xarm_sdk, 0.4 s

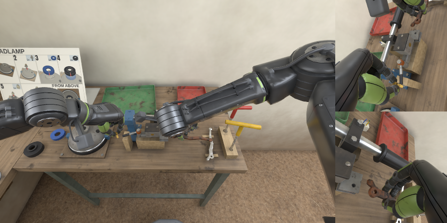R 425 -54 884, -5 -14 -99, 95 -31 0, 8, tips 15 34 125, 25 56 126, 6 58 125, -10 42 56, -22 42 51. L 396 172 943, 8 7 -99, -71 71 -1, 0, tips 15 -39 124, 17 -56 126, 7 -45 62, -10 -43 56, -22 -42 51. Base. Head 0 47. Camera 102 1 1356, 68 0 -73, 0 -100 0
right.set_servo_cartesian([425.0, -54.2, 884.2, -179.9, 8.7, 71.9])
right.set_gripper_position(69)
right.move_thumb(14.8, 34.2, 124.6)
right.move_index(24.9, 56.4, 125.7)
right.move_middle(6.0, 57.5, 125.0)
right.move_ring(-10.0, 41.6, 56.3)
right.move_little(-21.9, 41.7, 50.8)
left.set_servo_cartesian([395.5, 172.4, 942.6, -179.5, 6.2, -135.0])
left.set_gripper_position(0)
left.move_thumb(15.2, -38.6, 124.1)
left.move_index(17.2, -56.0, 125.5)
left.move_middle(6.5, -44.8, 62.4)
left.move_ring(-10.2, -42.8, 56.1)
left.move_little(-22.0, -42.0, 50.6)
base.move(0.0, 0.0, 0.0)
head.move(0.1, 46.9)

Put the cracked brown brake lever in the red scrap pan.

right.set_servo_cartesian([469.8, -58.7, 936.7, -179.9, 8.8, 74.3])
right.set_gripper_position(0)
right.move_thumb(17.9, 55.4, 117.2)
right.move_index(22.0, 45.4, 121.8)
right.move_middle(5.4, 49.7, 120.8)
right.move_ring(-10.0, 43.5, 55.4)
right.move_little(-21.3, 40.9, 51.1)
left.set_servo_cartesian([395.3, 172.7, 942.2, -179.6, 6.2, -135.0])
left.move_thumb(17.6, -52.7, 119.0)
left.move_index(18.9, -41.7, 119.6)
left.move_middle(6.5, -45.1, 63.2)
left.move_ring(-10.5, -42.2, 55.9)
left.move_little(-21.6, -42.0, 50.5)
base.move(0.0, -0.1, 0.0)
